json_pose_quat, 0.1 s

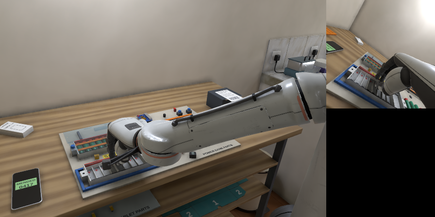R 438 344 867, 38 10 -92, 89 25 39, 6, tips 21 53 177, 34 81 179, 9 81 178, -14 57 93, -30 55 84. Base. Camera -213 385 1360, 86 -23 -45, -24 -97 4
{"arm": {"position": [0.438, 0.344, 0.867], "rotation": [0.123, 0.592, 0.781, 0.158], "gripper": 0.006, "thumb": [0.021, 0.053, 0.177], "index": [0.034, 0.081, 0.179], "middle": [0.009, 0.081, 0.178], "ring": [-0.014, 0.057, 0.093], "little": [-0.030, 0.055, 0.084]}, "base": [0.000, 0.000, 0.000]}

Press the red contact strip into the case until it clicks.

{"arm": {"position": [0.437, 0.344, 0.867], "rotation": [0.124, 0.592, 0.781, 0.159], "gripper": 0.007, "thumb": [0.022, 0.052, 0.177], "index": [0.033, 0.081, 0.179], "ring": [-0.014, 0.057, 0.094], "little": [-0.029, 0.055, 0.084]}}
